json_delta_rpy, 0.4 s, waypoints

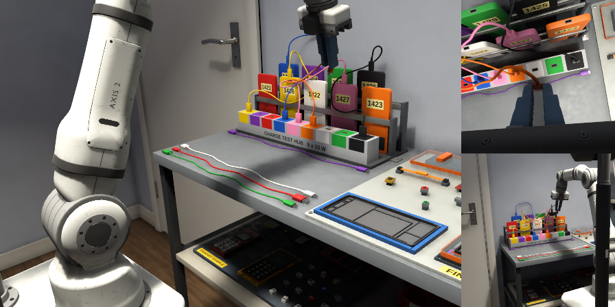R 634 -66 1009, 28 4 -96, -21 -97 -10, 11. Base. Camera -181 -621 1152, 63 70 -34, 72 -69 -7

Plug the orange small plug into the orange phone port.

{"arm": {"position": {"x": 56.7, "y": -59.2, "z": -4.9}, "rotation": {"roll": -7.5, "pitch": -13.6, "yaw": 5.9}, "grip": 0.00}, "base": {"forward": 0.1, "left": 0.0, "turn_left": 0.0}}
